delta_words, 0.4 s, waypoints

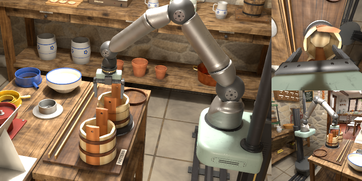R -87 863 1432, 0 100 0, 100 0 -3, 108. Base. Camera 1042, 2 50 86, 100 -4 0

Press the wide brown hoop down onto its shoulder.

R left 1 down 30 away 1 tipaway 0 B500500500
